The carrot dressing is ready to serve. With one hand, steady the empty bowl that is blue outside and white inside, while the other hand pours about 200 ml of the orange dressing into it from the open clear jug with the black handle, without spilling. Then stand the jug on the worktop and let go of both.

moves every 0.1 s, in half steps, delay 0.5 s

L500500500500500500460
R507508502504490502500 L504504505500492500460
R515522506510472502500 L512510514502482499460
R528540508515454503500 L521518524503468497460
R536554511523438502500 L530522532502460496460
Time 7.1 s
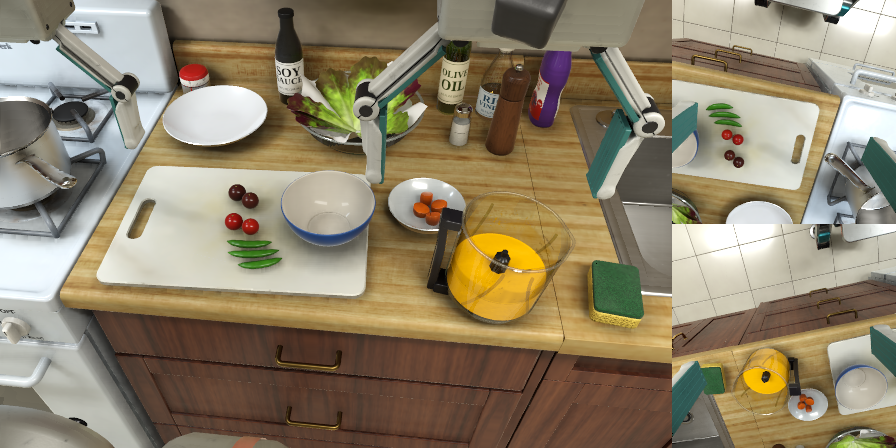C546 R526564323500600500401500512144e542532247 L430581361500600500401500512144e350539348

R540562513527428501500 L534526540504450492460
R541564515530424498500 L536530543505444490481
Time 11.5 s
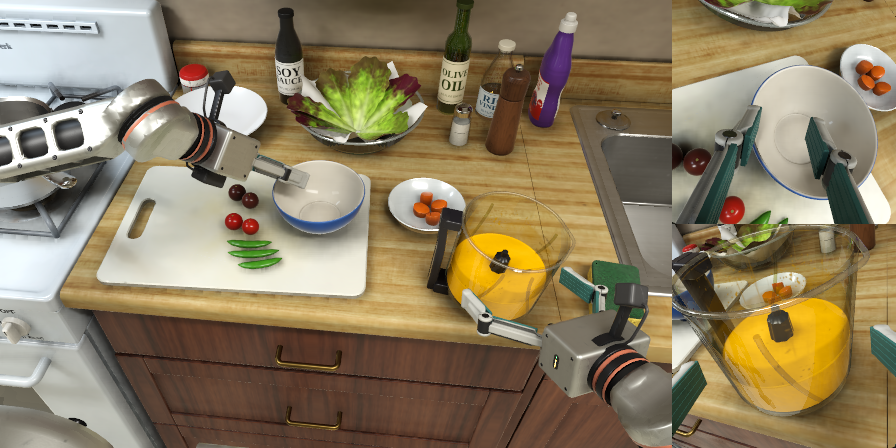C546 R559649366469531590595508530144e561628224 L479641416555570545573485434045e361609370

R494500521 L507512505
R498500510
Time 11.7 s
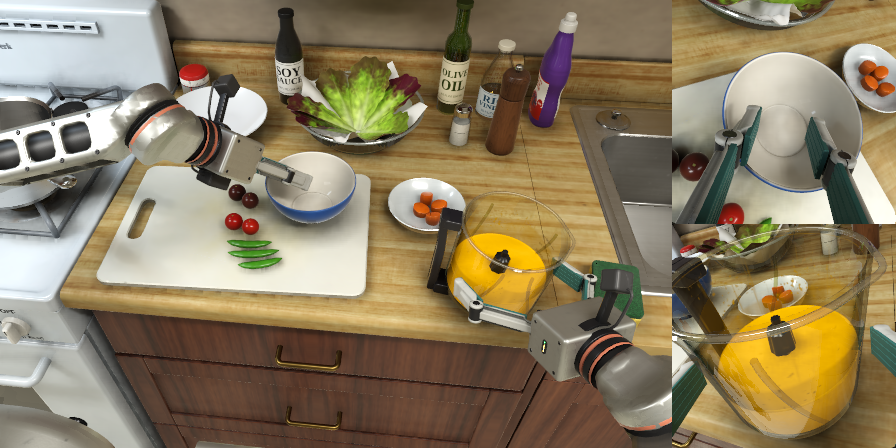C546 R558649371469531590595508529144e564626228 L480643417555570545573485434045e362610370

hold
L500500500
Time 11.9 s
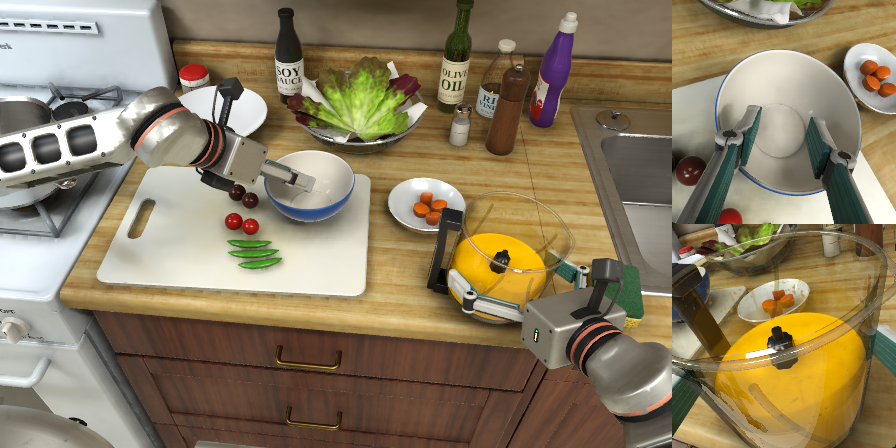C546 R557649375470531590595508529144e566625231 L481644417555570545573485434045e364611370

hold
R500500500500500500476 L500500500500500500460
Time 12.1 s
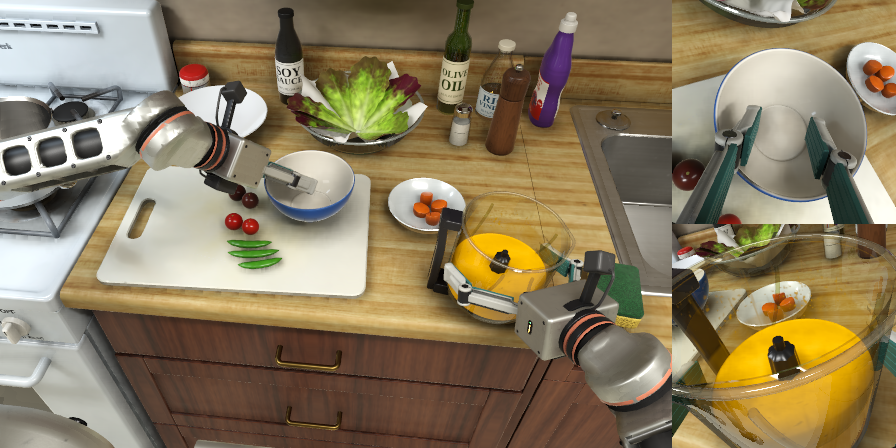C546 R556649377470531590595508529144e568623234 L482646418555570545573485434045e365612369

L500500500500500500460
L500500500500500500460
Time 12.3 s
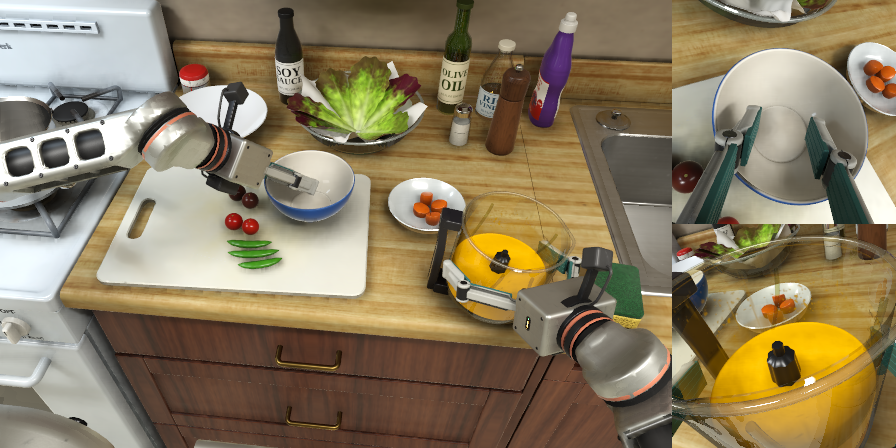C546 R556649378470531590595508529144e568622235 L482646418555570545573485434045e365613369

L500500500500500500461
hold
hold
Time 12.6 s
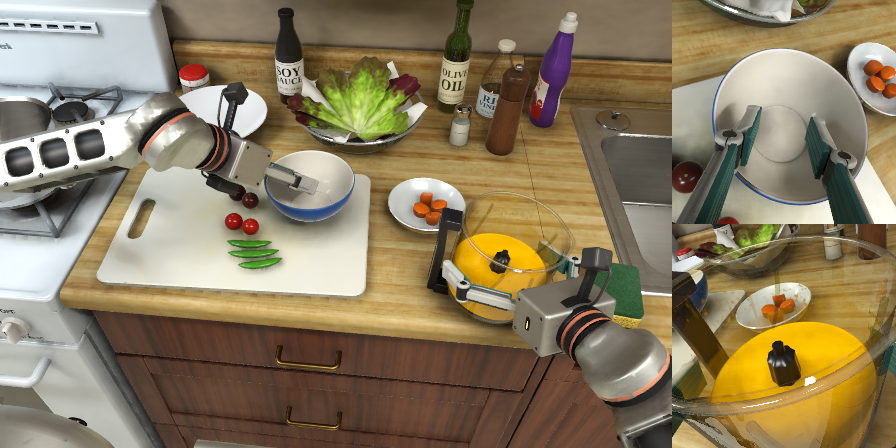C546 R556649378470531590595508529144e568622235 L482646418555570545573485434045e365613369

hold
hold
